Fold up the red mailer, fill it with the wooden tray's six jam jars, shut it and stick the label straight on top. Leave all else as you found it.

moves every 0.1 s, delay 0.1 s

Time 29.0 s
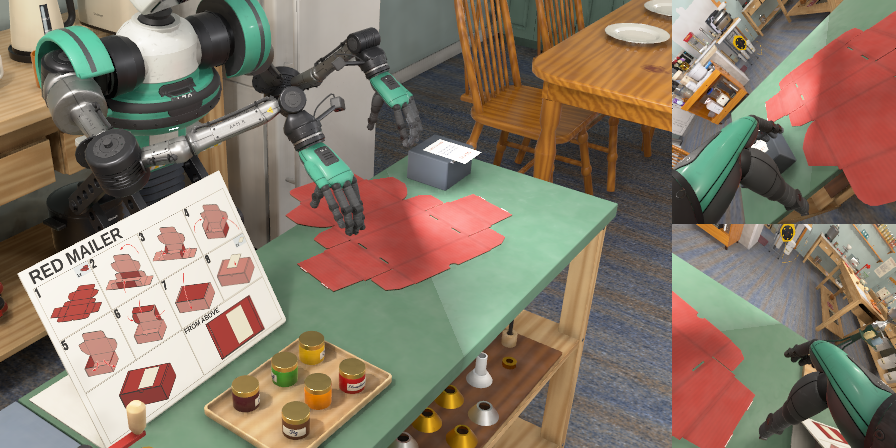C530 R500702613500600500571500430096t515488623i521606624m504606625r487607622l472604602e402676610 L530714732500600500428500569096t515512623i521394624m504394625r487393622l472396602e463713796

hold
L500486500
L500465500
L500451500
L500448500e537470506
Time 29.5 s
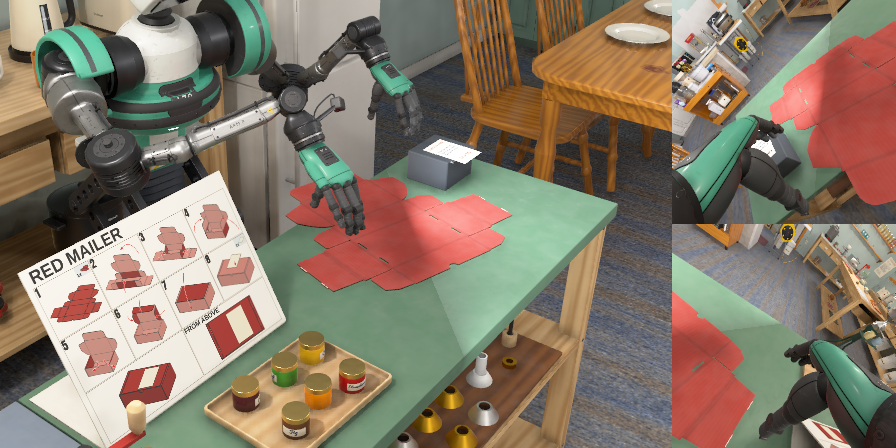C530 R500702613500600500571500430096t515488623i521606624m504606625r487607622l472604602e403676610 L530702732500600499428501569096t515512623i521394624m504394625r487393622l472396602e472709795

L500461500e527470510
L499482501e511483507
Le502496502
L500500500
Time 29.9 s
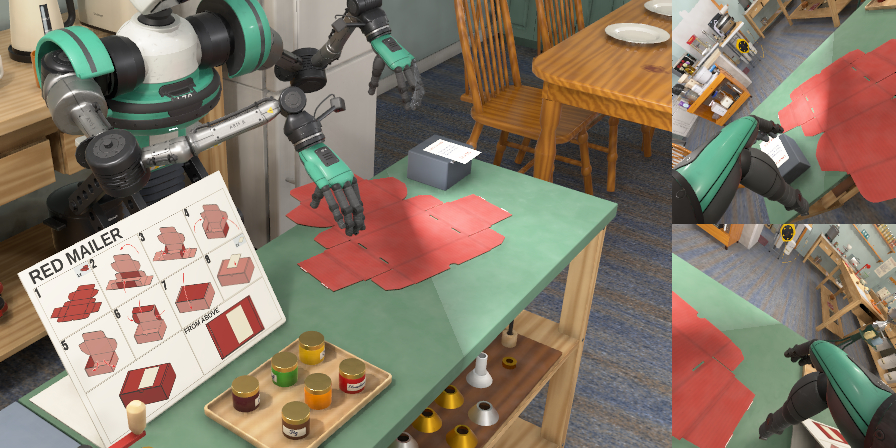C530 R500702613500600500571500430096t515488623i521606624m504606625r487607622l472604602e403676610 L530691732500600499428500569096t515512623i521394624m504394625r487393622l472396602e478701799

hold
B500501500
B499504500
B498508499
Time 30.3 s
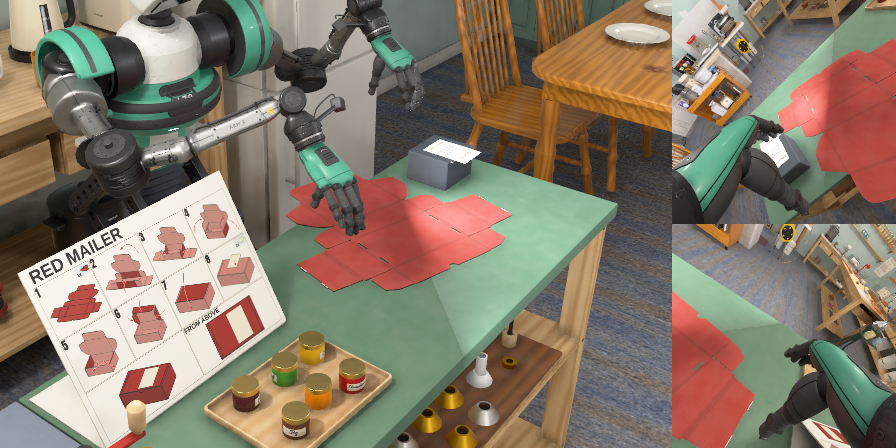C530 R500702614500600500571500430096t515488623i521606624m504606625r487607622l472604602e403676610 L530691732500600500428500569096t515512623i521394624m504394625r487393622l472396602e479701799

B497513498
B496517498
B495521498
R500499501 B494525497
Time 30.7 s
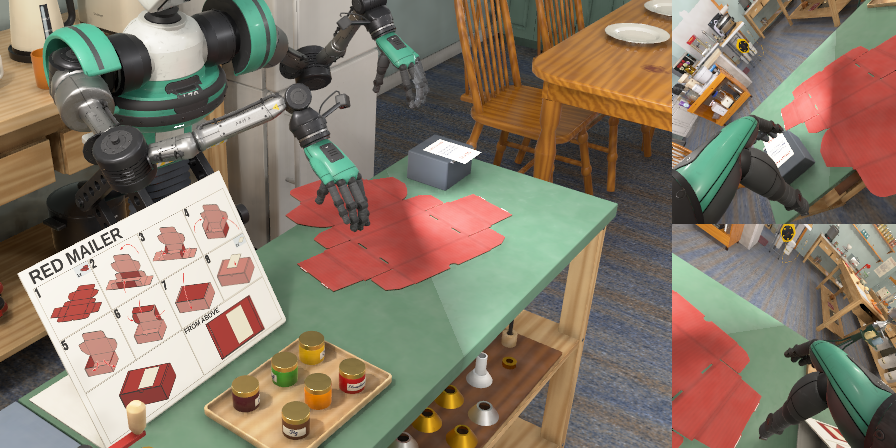C530 R504702619500600500571500430096t515488623i521606624m504606625r487607622l472604602e406676616 L534691737500600499428500570096t515512623i521394624m504394625r487393622l472396602e483702805

B493529497
B492532496
B491535496
B491539496
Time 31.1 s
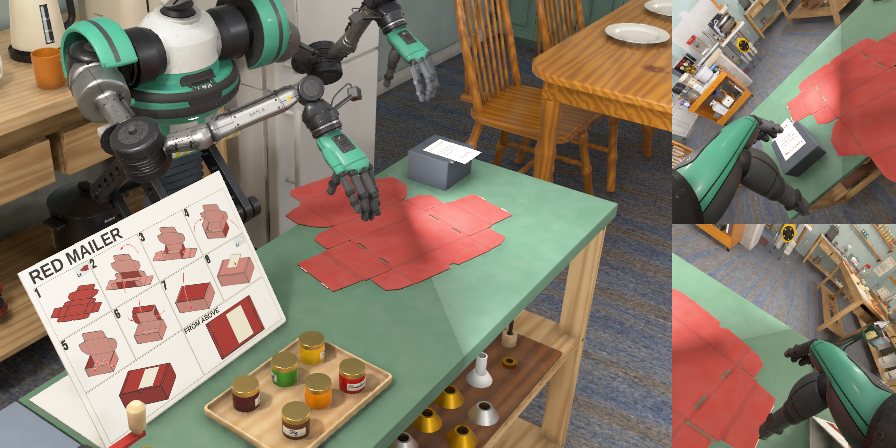C530 R509702630500600500570500429096t515488623i521606624m504606625r487607622l472604602e412676628 L541691748500600499429500571096t515512623i521394624m504394625r487393622l472396602e491702816

B490542495
B490544495
B489546495
B489549495
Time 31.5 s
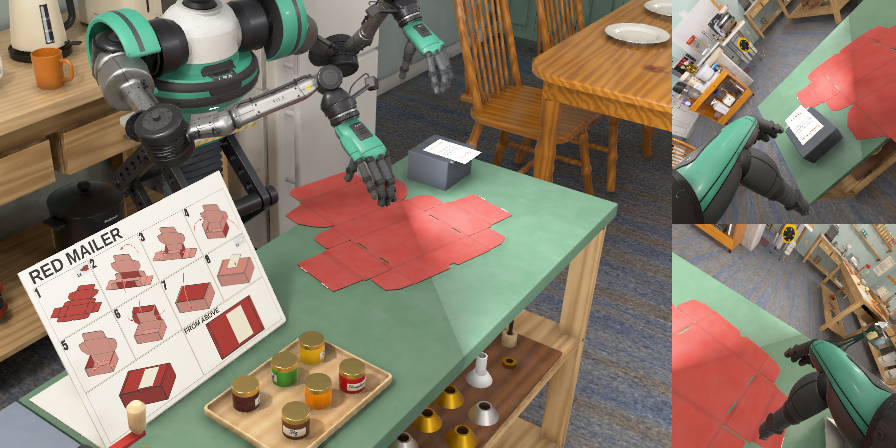C530 R518702645500600500569500428096t515488623i521606624m504606625r487607622l472604602e421676644 L552692762500600499430501572096t515512623i521394624m504394625r487393622l472396602e502702831

B488551494
B488552494
B487553494
B487554494
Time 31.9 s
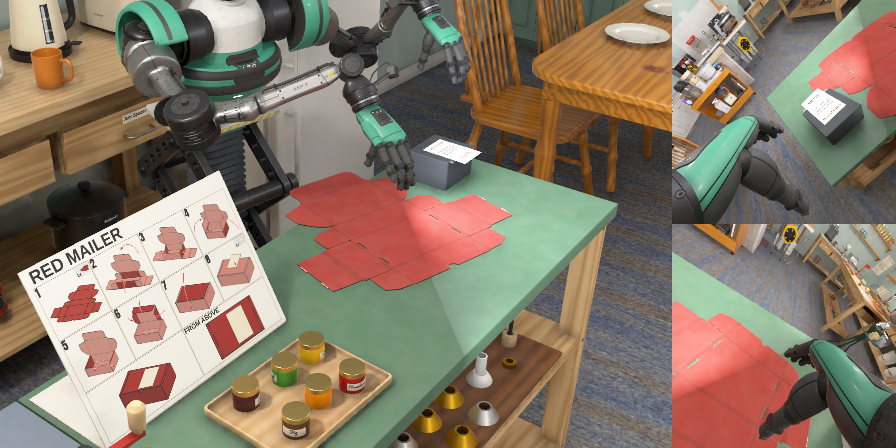C530 R529702662500600500568500427096t515488623i521606624m504606625r487607622l472604602e431676663 L564692779500600499431501573096t515512623i521394624m504394625r487393622l472396602e516702848

B487554494
B487554494
B487554494
B488553494
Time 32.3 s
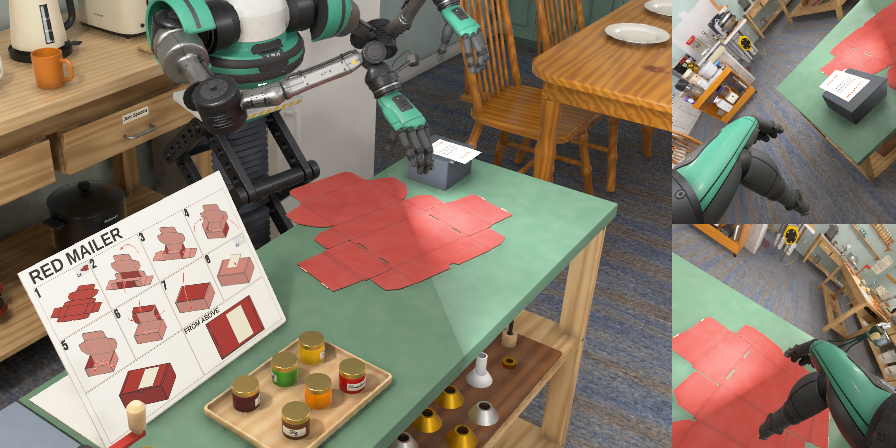C530 R540702680500600500567500425096t515488623i521606624m504606625r487607622l472604602e442676683 L578692796500600499433501574096t515512623i521394624m504394625r487393622l472396602e530702866

B488552494
B488551494
B488549494
B489547495
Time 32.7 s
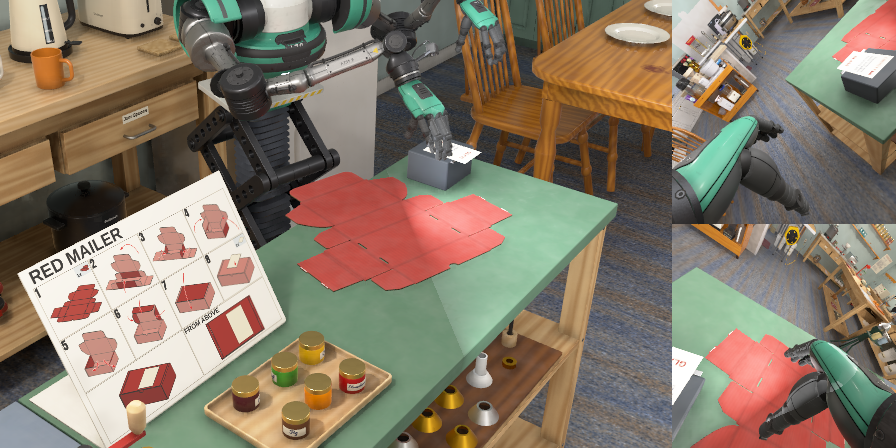C530 R551702697500600500565500424096t515488623i521606624m504606625r487607622l472604602e453676701 L591692812500600499434501575096t515512623i521394624m504394625r487393622l472396602e545702883

B490545495
B490542495
B490539495
B491537496
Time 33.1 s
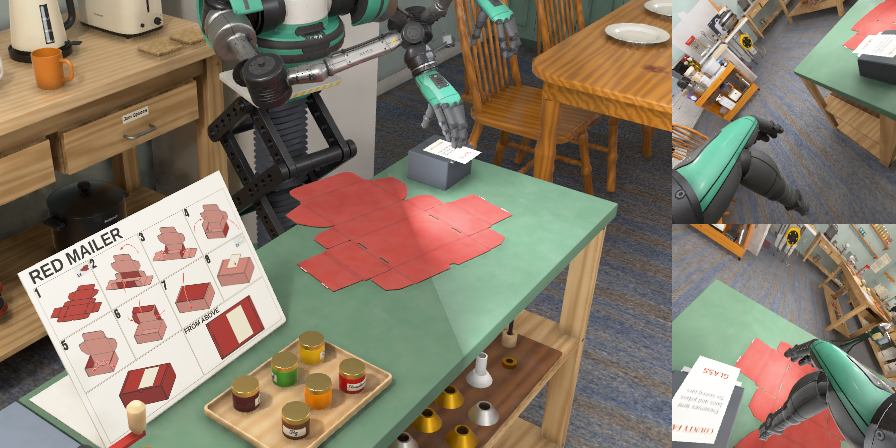C530 R560702711500600500564500423096t515488623i521606624m504606625r487607622l472604602e463676717 L602692825500600499435500576096t515512623i521394624m504394625r487393622l472396602e557702897

B492534496
B493530497
B494526497
B495522498
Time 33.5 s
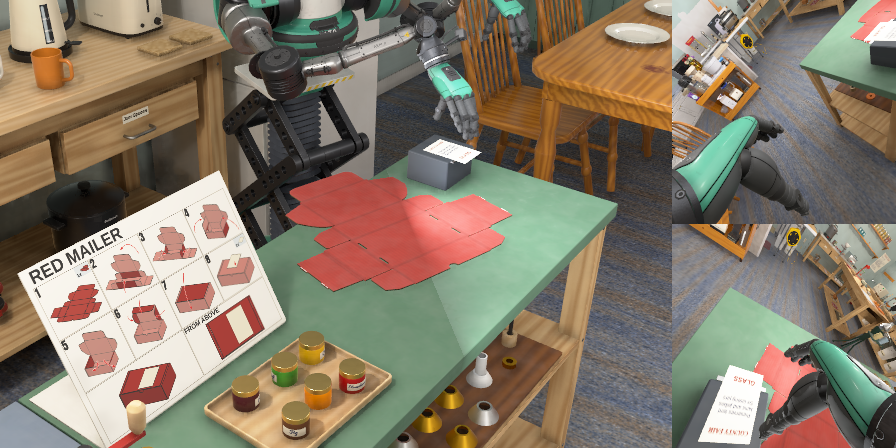C530 R567702721500600500563500423096t515488623i521606624m504606625r487607622l472604602e470676727 L610692835500600499436501577096t515512623i521394624m504394625r487393622l472396602e566702907

B496518498
B497513498
B497509499
B498505500
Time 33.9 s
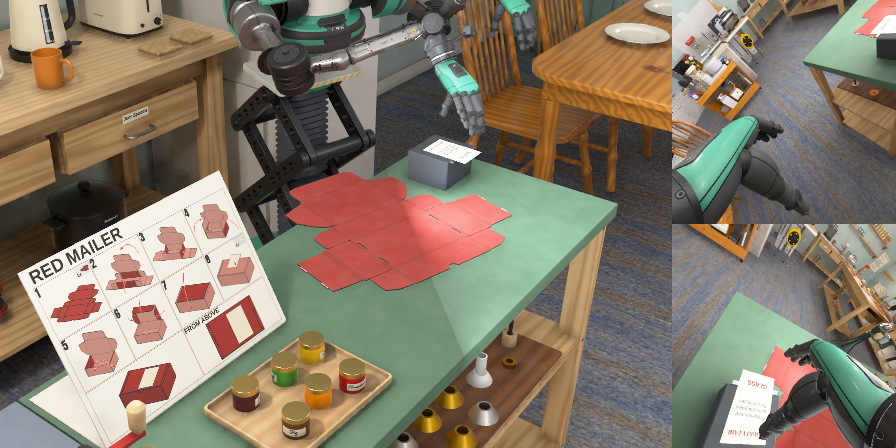C530 R571702725500600500563500422096t515488623i521606624m504606625r487607622l472604602e473676732 L614692839500600499436501577096t515512623i521394624m504394625r487393622l472396602e570702911

B500503498
B500506494
B499511488
B498518480
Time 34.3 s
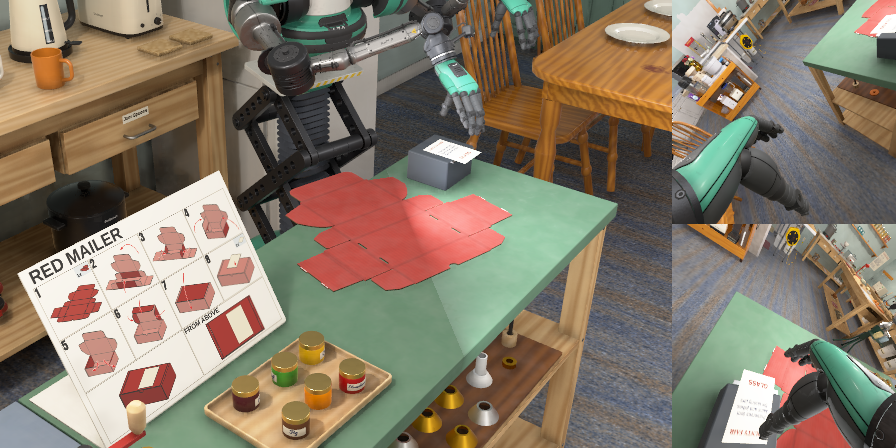C530 R570702725500600500561500421096t515488623i521606624m504606625r487607622l472604602e473676735 L615691838500600500438500578096t515512623i521394624m504394625r487393622l472396602e573702912

B498524473
B498530467
B498535461
B498540455
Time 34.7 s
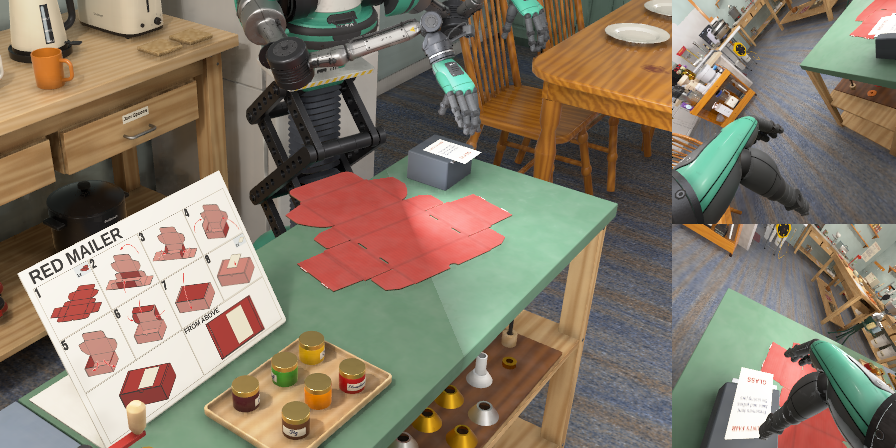C530 R568702725500600500554500416096t515488623i521606624m504606625r487607622l472604602e472676744 L623691834500600499445501584096t515512623i521394624m504394625r487393622l472396602e588702911

B498544450
B498548446
B497551443
B497554440
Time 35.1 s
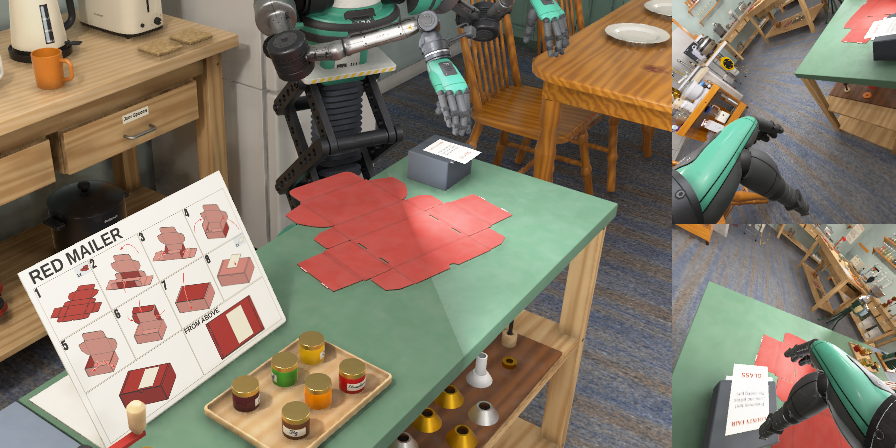C530 R563702726500600500540500408096t515488623i521606624m504606625r487607622l472604602e472676759 L636691824500600499459501591096t515512623i521394624m504394625r487393622l472396602e613702905

B498555438
B498556437
B497556438
B497555439
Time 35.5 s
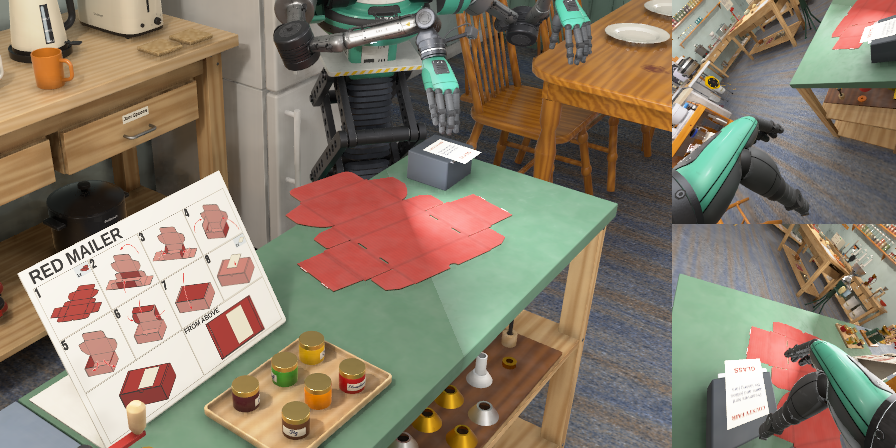C530 R559702727500600500522500402096t515488623i521606624m504606625r487607622l472604602e475676777 L648692810500600499477500597096t515512623i521394624m504394625r487393622l472396602e641702895

B498553440
B498551442
B498549446
B498545451
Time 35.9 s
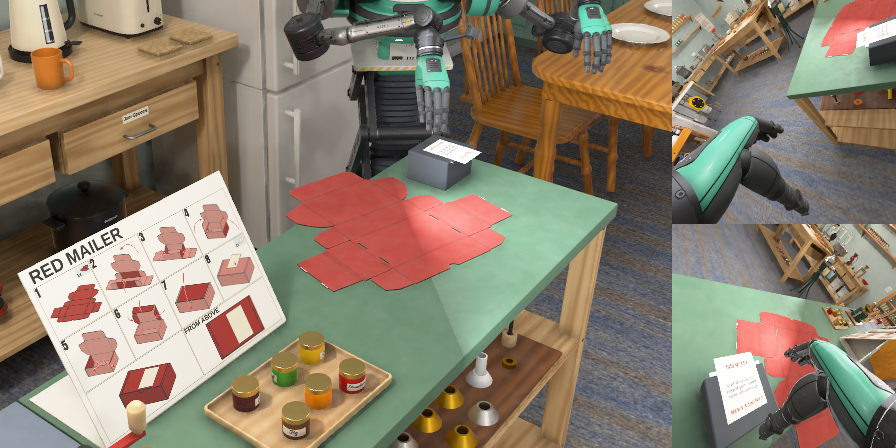C530 R555702729500600500505500400096t515488623i521606624m504606625r487607622l472604602e481676792 L657692796500600499494500600096t515512623i521394624m504394625r487393622l472396602e664702880

B497540455
B497535460
B498530467
B499524474
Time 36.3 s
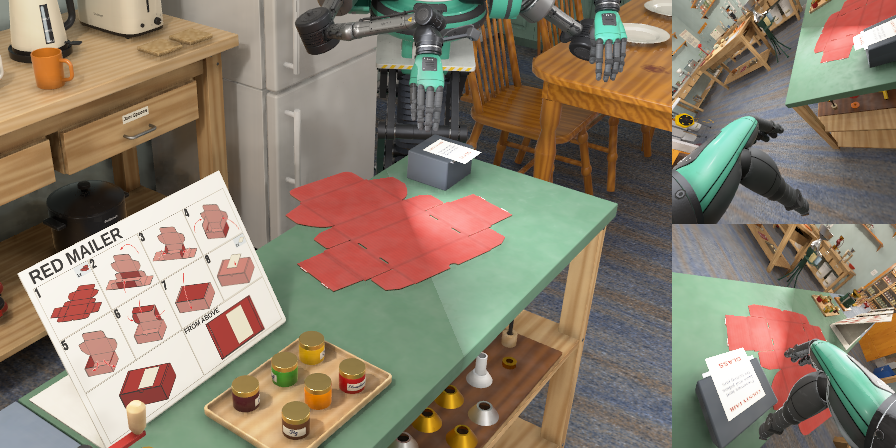C530 R553702731500600500493500400096t515488623i521606624m504606625r487607622l472604602e486676802 L662692785499600499506501600096t515512623i521394624m504394625r487393622l472396602e679701868

B499518480
B499512487
B499505494
B500505495
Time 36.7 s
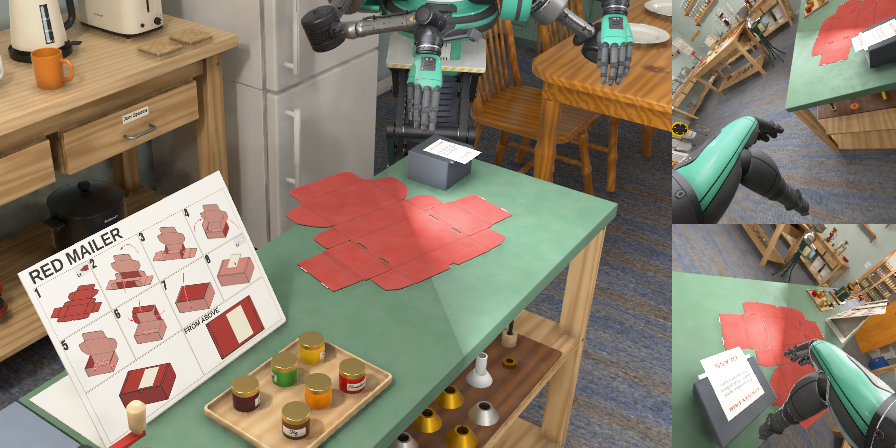C530 R552702731500600500489500401096t515488623i521606624m504606625r487607622l472604602e489676806 L664692781499600500510500599096t515512623i521394624m504394625r487393622l472396602e684702863

B502511490
B504520482
B506529475
B507538467
